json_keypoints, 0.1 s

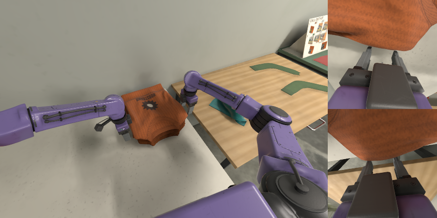R 564 -300 61, 0 0 -100, 99 15 0, 60. L 499 63 66, 0 0 -100, -99 -15 0, 60. Base. Head -17 50. Camera 124 -23 649, 62 -19 -76, -30 -96 0
{"right": {"points": [564.5, -299.9, 181.0, 524.8, -305.7, 61.1, 603.6, -293.5, 61.0]}, "left": {"points": [499.5, 62.1, 186.3, 459.8, 56.5, 66.3, 539.2, 68.7, 66.3]}, "base": [0.0, 0.0, 0.000], "head": [-0.301, 0.870]}

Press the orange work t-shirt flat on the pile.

{"right": {"points": [563.2, -291.2, 179.9, 523.5, -296.9, 59.9, 602.3, -284.8, 59.8]}, "left": {"points": [501.5, 55.3, 186.1, 462.0, 49.5, 66.1, 541.3, 61.7, 66.2]}}
